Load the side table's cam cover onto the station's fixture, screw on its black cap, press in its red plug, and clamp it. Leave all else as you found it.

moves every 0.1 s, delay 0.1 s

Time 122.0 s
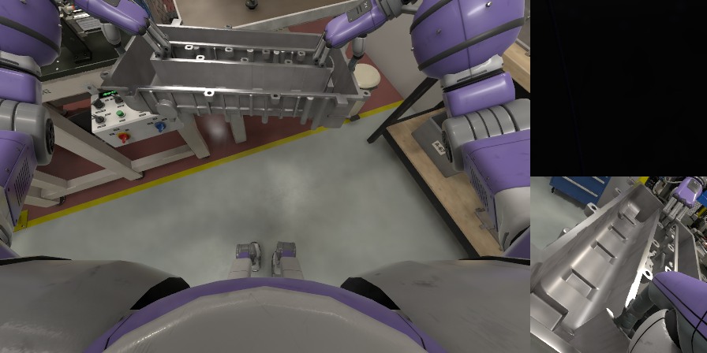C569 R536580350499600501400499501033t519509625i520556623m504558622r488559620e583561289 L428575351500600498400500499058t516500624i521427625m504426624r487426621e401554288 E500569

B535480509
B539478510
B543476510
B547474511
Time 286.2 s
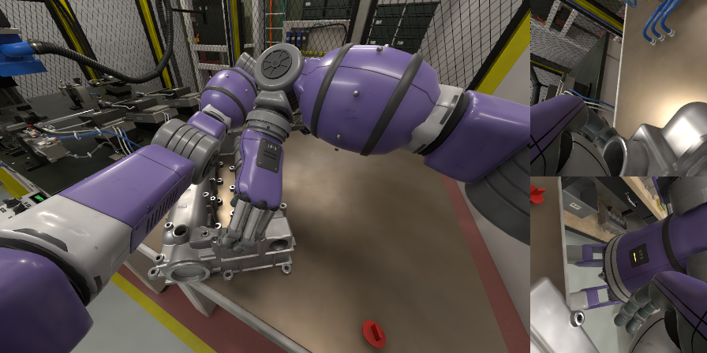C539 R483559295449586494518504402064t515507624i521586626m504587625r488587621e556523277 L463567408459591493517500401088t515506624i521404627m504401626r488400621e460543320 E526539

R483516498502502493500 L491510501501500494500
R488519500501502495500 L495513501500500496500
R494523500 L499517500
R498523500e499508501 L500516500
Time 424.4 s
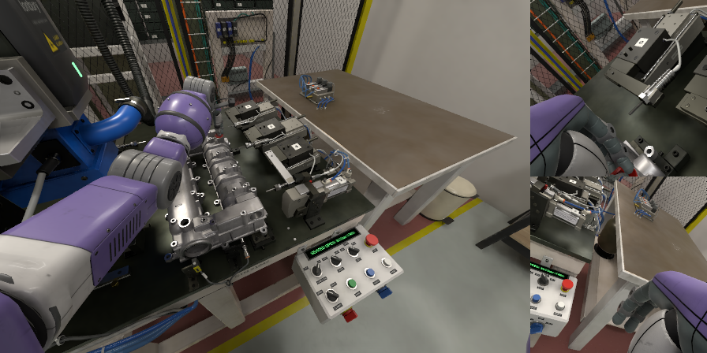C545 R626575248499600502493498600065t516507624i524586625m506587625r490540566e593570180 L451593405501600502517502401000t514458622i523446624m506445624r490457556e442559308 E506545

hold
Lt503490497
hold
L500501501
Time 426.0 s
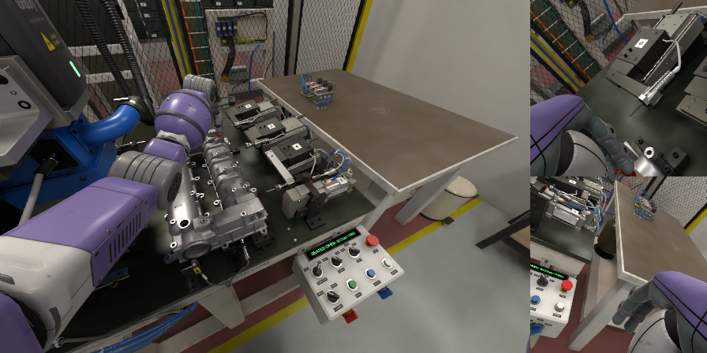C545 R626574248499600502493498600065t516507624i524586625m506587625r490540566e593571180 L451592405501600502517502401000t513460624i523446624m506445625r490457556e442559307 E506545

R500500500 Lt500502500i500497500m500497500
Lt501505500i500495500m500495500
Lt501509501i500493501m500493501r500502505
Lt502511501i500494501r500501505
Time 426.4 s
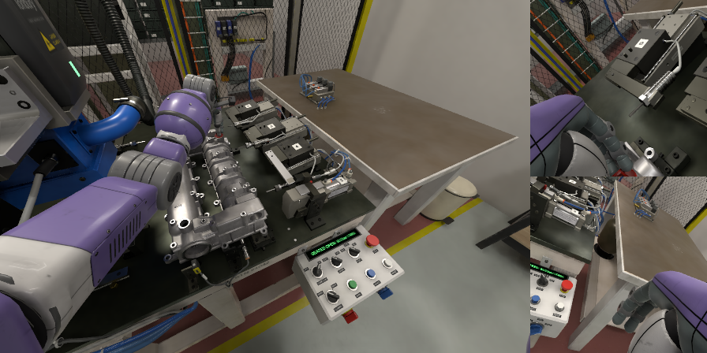C545 R626574248499600502493498600065t516507624i524586625m506587625r490540566e593571179 L451592405501600502517502401006t513463623i523443624m506441624r490457556e442559307 E506545

Lt502511501i500496501r500500506
Li500497500r500501505
Lt501500500m500498500r500501505
L500500500t500497500r500501503
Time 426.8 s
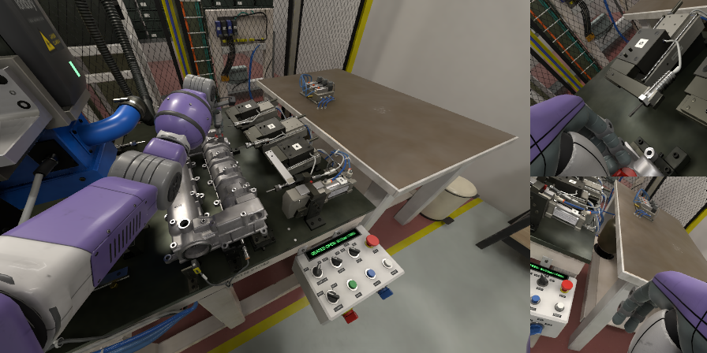C545 R626574248499600502493498600065t516507624i524586625m506587625r490540566e593571179 L451592405500600502517502401023t515474624i523436625m506437625r490459563e442559307 E506545

L499491500
L499478500500501500500
L501470494500505500500
L504471484501511499500
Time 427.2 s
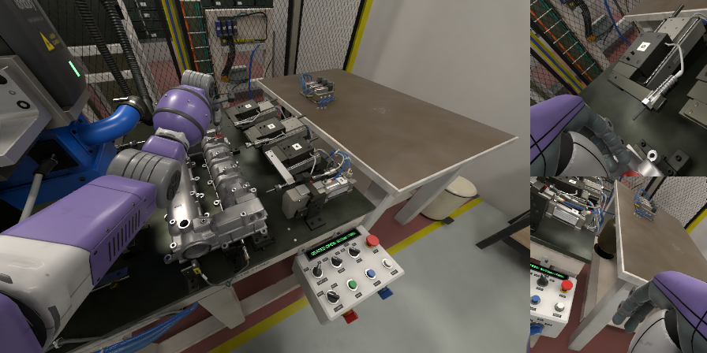C545 R626574248499600502493498600065t516507624i524586625m506587625r490540566e593570179 L451588405501600503516502401022t515472624i523435625m506435625r490460566e442557307 E506545

L506477476502516499500
L507482469503518499500
L509487464502519499500
L509490461502519499500
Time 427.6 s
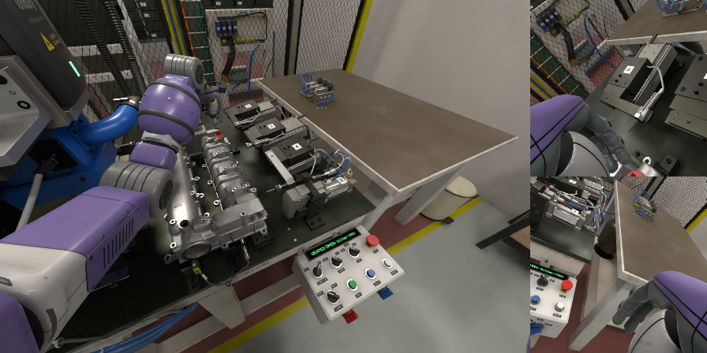C545 R626574248499600502492498600065t516507624i524586625m506587625r490540566e593571179 L453578396502600506496506400022t515471624i523435625m506435625r490460566e437564304 E506545

L509493456502520499500
L509497453502520499500
L510500449502520499500
L510503446502519499500
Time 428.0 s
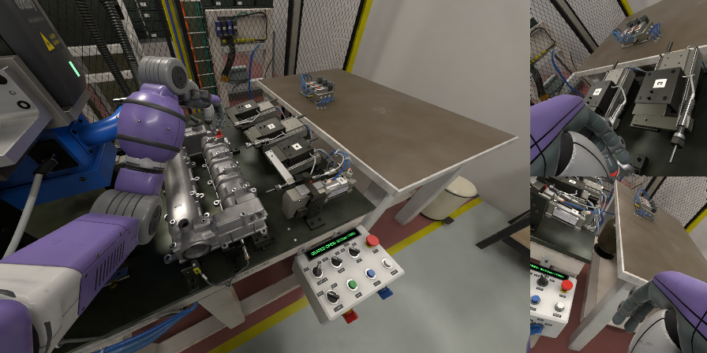C545 R626574248499600502492498600065t516507624i524586625m506587625r490540566e593571179 L457574378505599509469510406022t515471624i523435625m506435625r490460566e430575296 E506545

L510506444501518499500
L510508445501517498500
L509510445501517499500
L508511445501516499500
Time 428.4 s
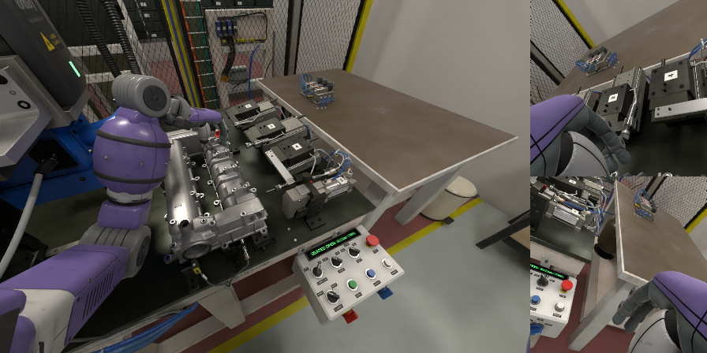C545 R626574248499600502493498600065t516507624i524586625m506587625r490540566e593571179 L462576356509599512446515417022t515471624i523435625m506435625r490460566e424586285 E506545

L508511450501514499500e479513470
L507510458500511499500e479509473
L505509466500509499500
L504507474500507499500
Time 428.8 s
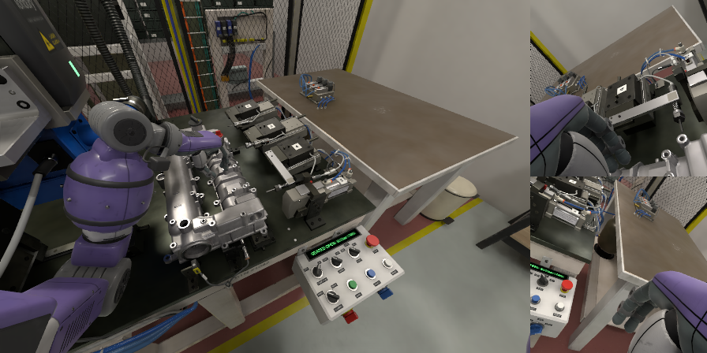C545 R626574248499600502492498600065t516507624i524586625m506587625r490540566e593570179 L465580335512599512431517430022t515471624i523435625m506435625r490460566e417592272 E506545

L503505485
hold
hold
hold
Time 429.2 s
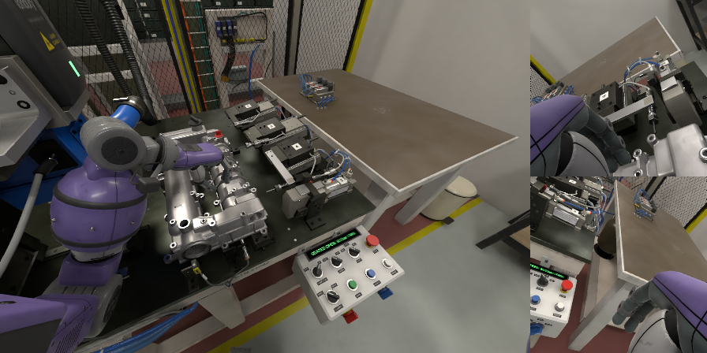C545 R626574248499600502493498600065t516507624i524586625m506587625r490540566e593570179 L466582328513598512427518434022t515471624i523435625m506435625r490460566e415594267 E506545

B498500501
B492499505
B482497510
B471494516
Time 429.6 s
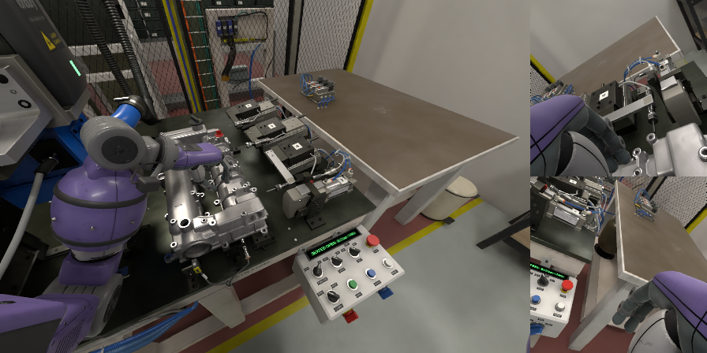C545 R626574248499600502492498600065t516507624i524586625m506587625r490540566e593570179 L466582327513598511427517434022t515471624i523435625m506435625r490460566e415594266 E506545

B460492522
B451490528
L500499498 B444488532
B438487535
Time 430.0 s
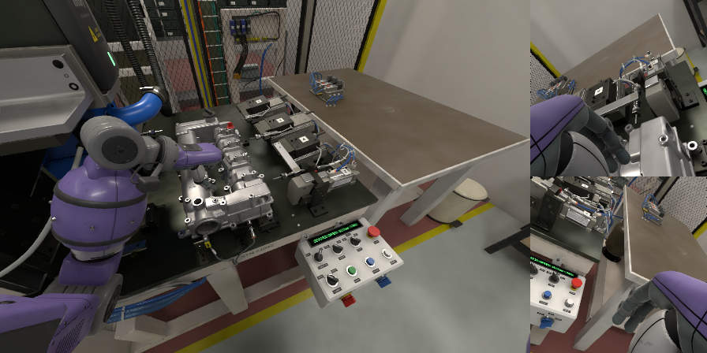C545 R626574248499600502493498600065t516507624i524586625m506587625r490540566e593570179 L466582328513598511427518434022t515471624i523435625m506435625r490460566e415594267 E506545

B434486537
B433486538
B434486538
B435486537
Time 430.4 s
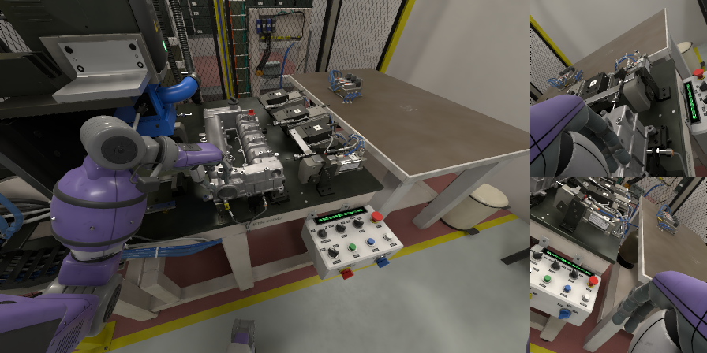C545 R626574248499600502493498600065t516507624i524586625m506587625r490540566e594570180 L466582328513598512427518434022t515471624i523435625m506435625r490460566e415594268 E506545

B438487536
B443488533
B450490529
B460492523
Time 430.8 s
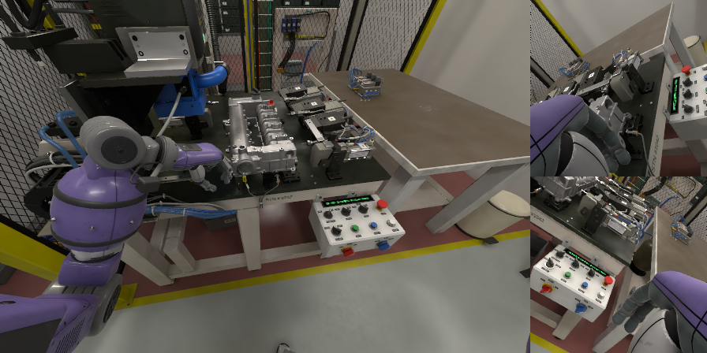C545 R626574248499600502493498600065t516507624i524586625m506587625r490540566e594570180 L466582328513598512427518434022t515471624i523435625m506435625r490460566e415594267 E506545

B470494517
B480496511
B490498506
hold
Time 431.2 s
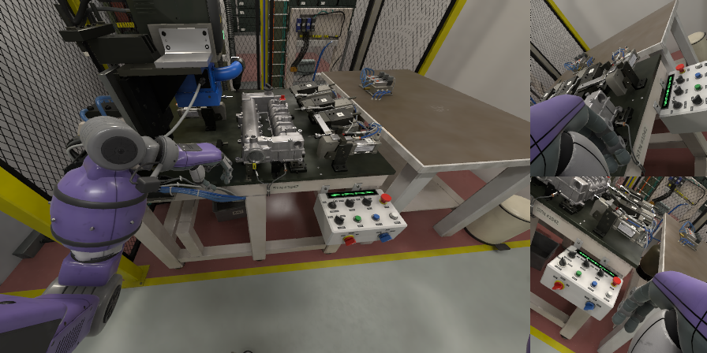C545 R626574248499600502493498600065t516507624i524586625m506587625r490540566e593570180 L466582328513598512427518434022t515471624i523435625m506435625r490460566e415594267 E506545

hold
hold
hold
hold
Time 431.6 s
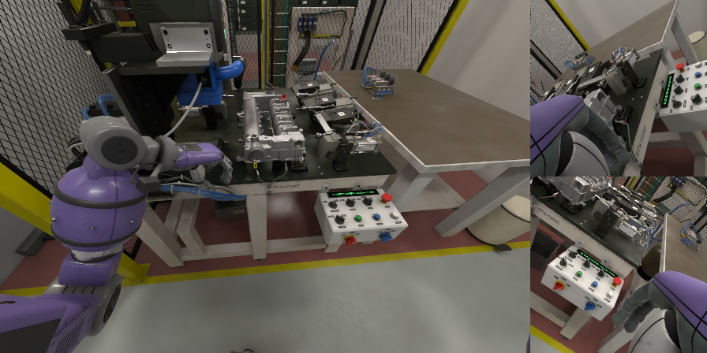C545 R626574248499600502493498600065t516507624i524586625m506587625r490540566e593570179 L466582327513598511427518434022t515471624i523435625m506435625r490460566e415594267 E506545

R494511506500498500500t499505500i500495500m500496500 B500500500
R488522514500496500500t499506500m500495500
R484531521500494500500i500495500m500495500
R481536524500492500500t500505500m500498500
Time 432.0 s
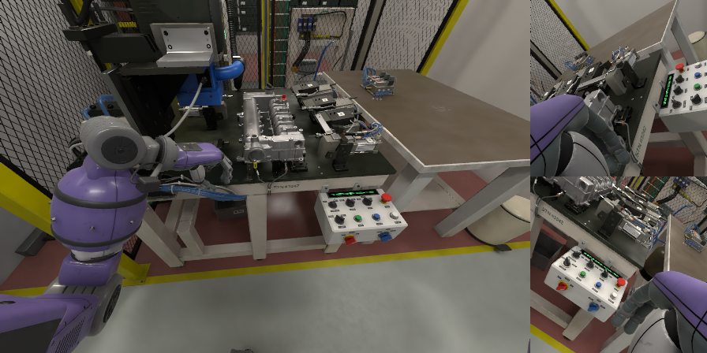C545 R624579250499600502490498599058t515510624i524583625m506584625r490540566e592572179 L466582328513598512427518434022t515471624i523435625m506435625r490460566e415594267 E506545

R478539526500492500500t501516499i499492500m500493499r500500498
R477540528500491500500t500503500i500498500m500498500r501500500
R476539531500491499500t500496500i500501500m500500501
R476538534501491499500m500503501r500500501
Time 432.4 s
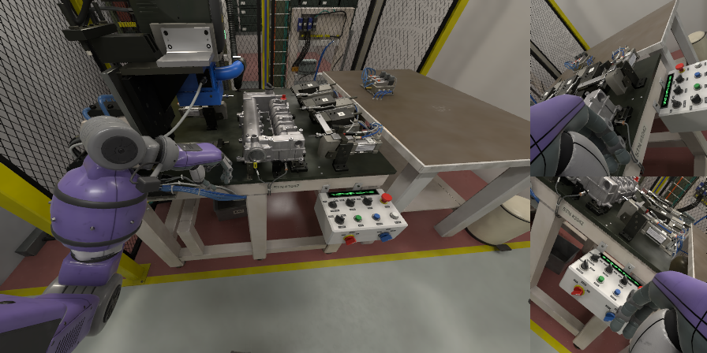C545 R616595261499600501478499598041t515522624i523576625m506578625r490540565e589578182 L466582328513598512427518434022t515471624i523435625m506435625r490460566e415594267 E506545

R476536534501491500500i500502500
R476535535500491500500
R476533538500490500500
R476531540501490500500
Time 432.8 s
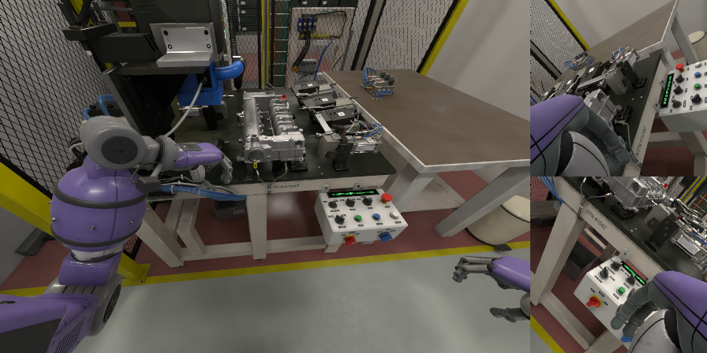C545 R605610276499600501465499594052t515514624i524580625m506581626r490540566e590582188 L466582328513598512427518434022t515471624i523435625m506435625r490460566e415594267 E506545

R476529541501490500500
R476527542501491499500
R476525544500491499500e504512542
R477522545500490500500
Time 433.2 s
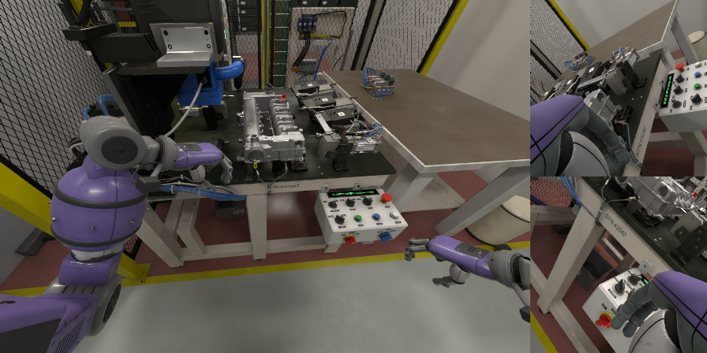C545 R595623293499600501452499588052t515513624i524580625m506581626r490540566e594585202 L466582328513598512427518434022t515471624i523435625m506435625r490460566e415594267 E506545

R477520547501490500500
R478518548501491500500
R478515548501491500500
R478512550500490500500
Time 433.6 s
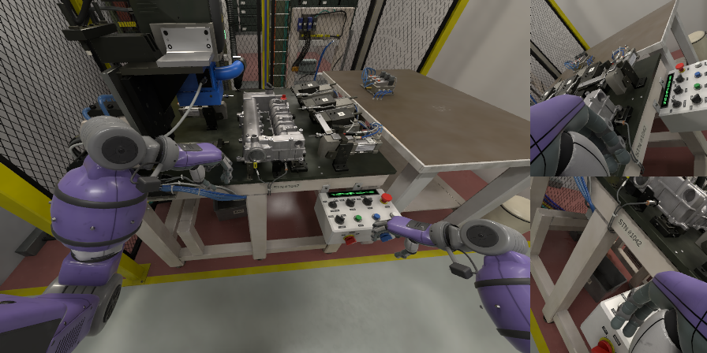C545 R585632312500600500440500580052t515513624i524580625m506581626r490540566e594590222 L466582328513598512427517434022t515471624i523435625m506435625r490460566e415594267 E506545

R478510550500491500500
R479508550501491500500
R481506544501492499500
R484503539501493499500
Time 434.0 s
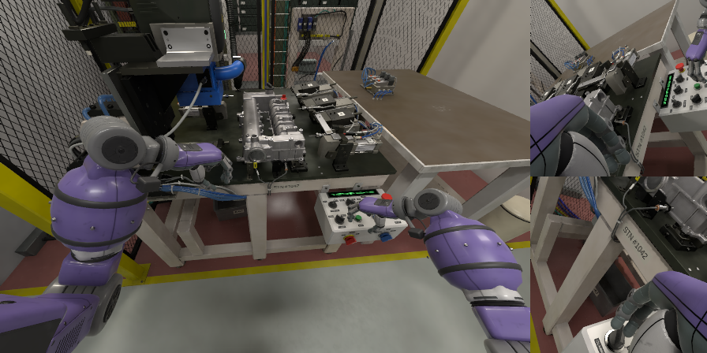C545 R576637333499600500429500571052t515513624i524580625m506581626r490540566e588591245 L466582328513598512427517434022t515471624i523435625m506435625r490460566e415594267 E506545

R488502529501495500500
R491501522501496500500
R495501512
R498500505
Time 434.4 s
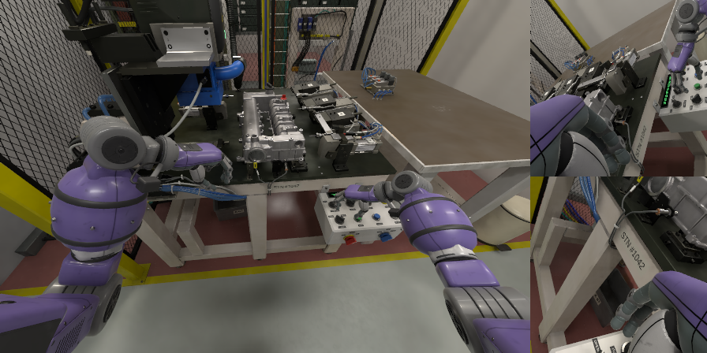C545 R570638346500600500424500564052t515513624i524580625m506581626r490540566e582587260 L466582328513598512427518434022t515471624i523435625m506435625r490460566e415594267 E506545

hold
hold
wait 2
R501500500
hold
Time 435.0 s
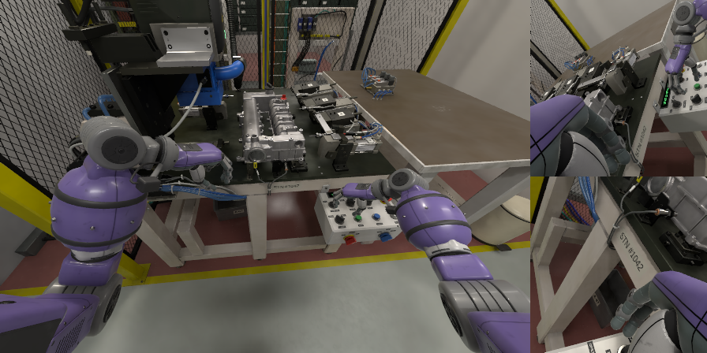C545 R570638347500600501423500564052t515513624i524580625m506581626r490540566e582587262 L466582328513598511427518434022t515471624i523435625m506435625r490460566e415594267 E506545

hold
hold
R500508500
R500516500
R499523500499500500500
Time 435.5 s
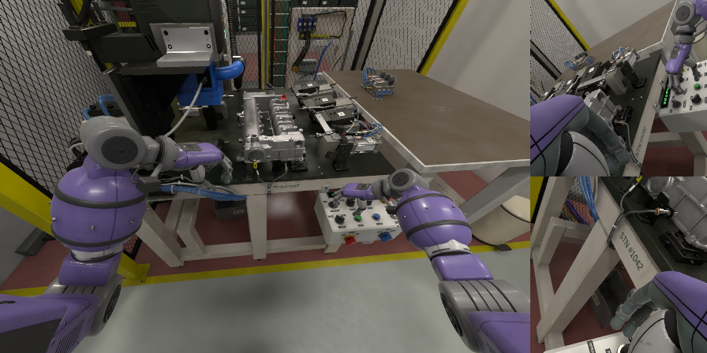C545 R570639347500600501423500564052t515513624i524580625m506581626r490540566e582587262 L466582328513598512427518434022t515471624i523435625m506435625r490460566e415594267 E506545

R499524500
R499523500
R500519500
R500514500
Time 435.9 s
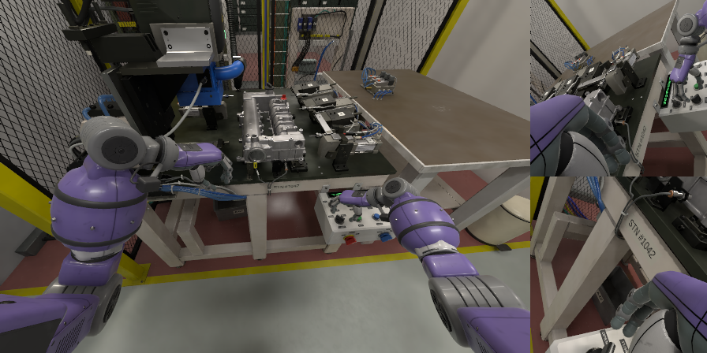C545 R570649347500600500423500564052t515513624i524580625m506581626r490540566e579588264 L466582328513598511427518434022t515471624i523435625m506435625r490460566e415594267 E506545

R500510500500500500500
R500505500
hold
hold
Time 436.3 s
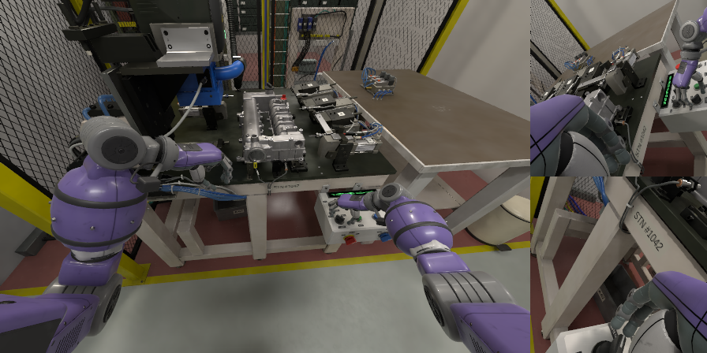C545 R570654347500600500423500564052t515513624i524580625m506581626r490540566e577588265 L466582328513598512427518434022t515471624i523435625m506435625r490460566e415594267 E506545

Rt500506500i500494500m500494499
Rt500512500i500489500m500488499
Rt500512500i500488500m500488500
Rt500510500i500495500m500490500
Rt500502500i500498500m500499500
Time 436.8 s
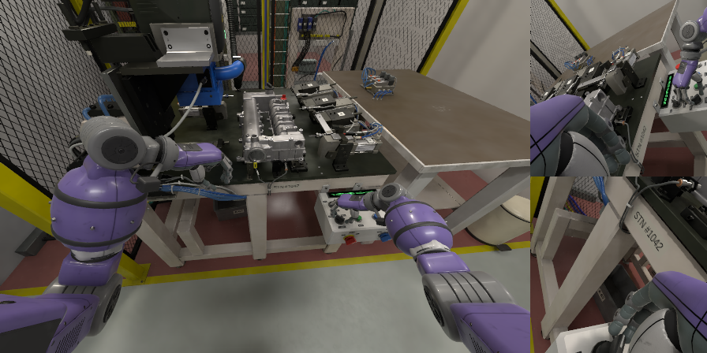C545 R570654347500600500423500564032t515523624i524570626m506570625r490540566e577588265 L466582328513598511427518434022t515471624i523435625m506435625r490460566e415594267 E506545

Rt500498500i500498500m500499500
Rt500503499i500496499m500497499r500500499
Rt501508498i499494498m500494498r500500497
Rt501506499i499495499m500496499
Rt501506499m500495499r500500497
R501500500500512500500r500500497
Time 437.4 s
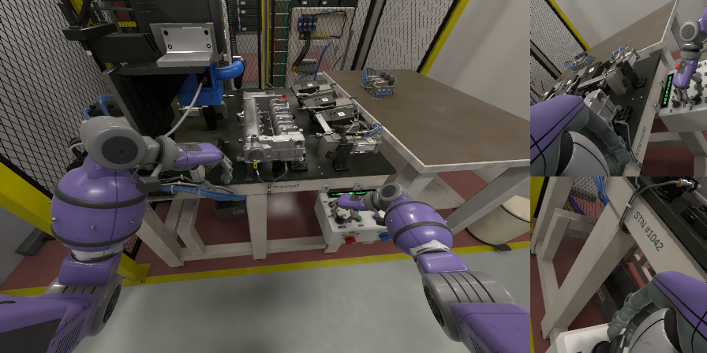C545 R570654347500600500423500564027t515526624i524568625m506568625r490540563e577588265 L466582328513598511427518434022t515471624i523435625m506435625r490460566e415594267 E506545

R501501500500533500500i499495499
R500501499500548500500t500507499r500500497e490527462
R500500500500554500500t501508499i499494499
R500500500500556500500t501509498i499493498r500501497
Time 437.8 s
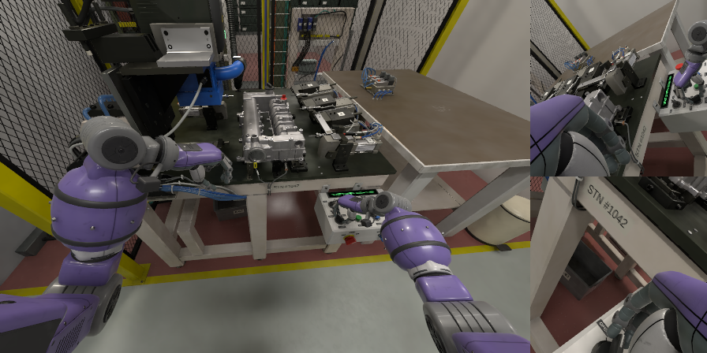C545 R570654347500600499463501593025t514527624i524568626m506566625r490540560e576594256 L466582328513598511427518434022t515471624i523435625m506435625r490460566e415594267 E506545

R500500501501555499500m500495498e451522488
R500500500500556499500r500501498e450515499
R500500500499555499500t502511498i498492499m500495499r500501498e469504510
R500500500500543499500e487498513
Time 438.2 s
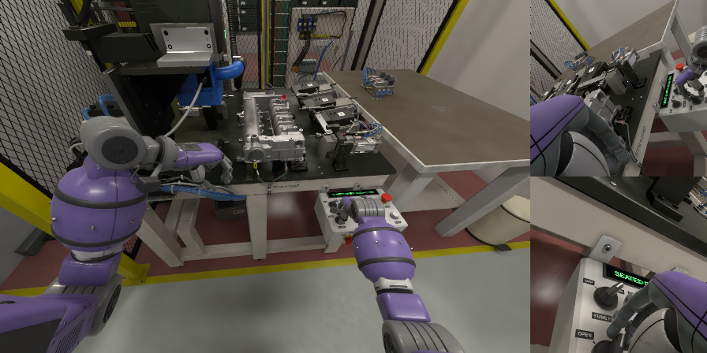C545 R570654347498600499541502591023t514527624i525567625m506564624r490542557e559603250 L466582328513598511427518434022t515471624i523435625m506435625r490460566e415594267 E506545

R500499500501522498500
hold
R501500501500501499500t500506498i499496499m501499499r500501500
Ri499497499
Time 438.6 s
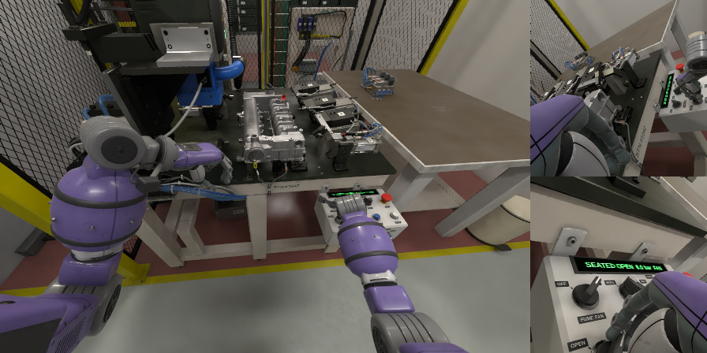C545 R570654347500600500566500575021t515528624i524565626m505563625r490542556e555602253 L466582328513598512427518434022t515471624i523435625m506435625r490460566e415594267 E506545

Rt501504499m501500500r500500501
Rt501506499m500499500r500499502
Rt501509498i499495499m500498499r500500501
Rt501508498i499497499m500499499r500500501
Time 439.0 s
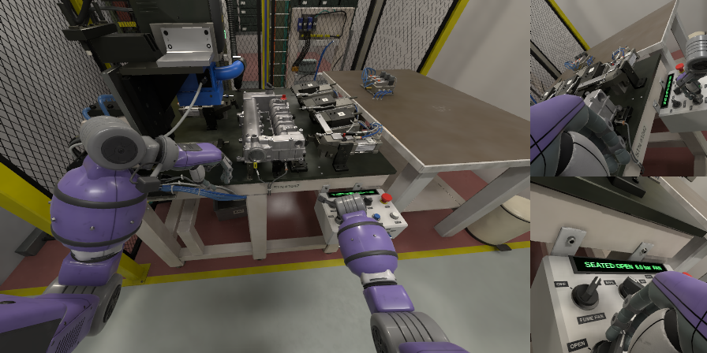C545 R570654347500600500566500575022t515527624i524564625m506563625r490542557e555602253 L466582328513598512427518434022t515471624i523435625m506435625r490460566e415594267 E506545

Rt500500499i499504500m501506501r500499504
Rt500492500i500511500m501512501r500497507
Rt500489501i500513500m501514501r500498507
Rt500490501i500513500m501514501r500499505
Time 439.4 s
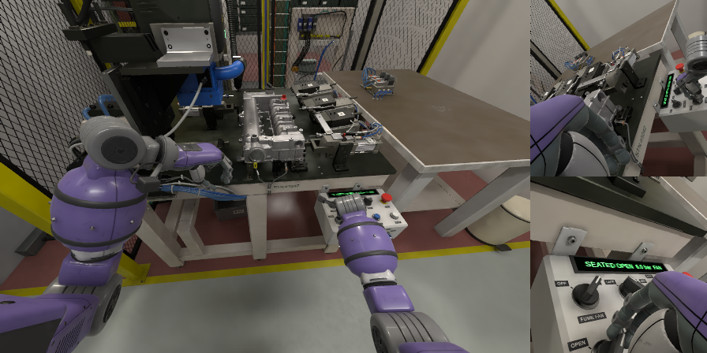C545 R570654347500600500566500575032t515523624i525571625m506570625r490540563e555602253 L466582328513598512427518434022t515471624i523435625m506435625r490460566e415594267 E506545

Rt500495500i499505500m500506500
Ri499501500m500501500
hold
R500494500i500499500e505499500
R500483500e512497500
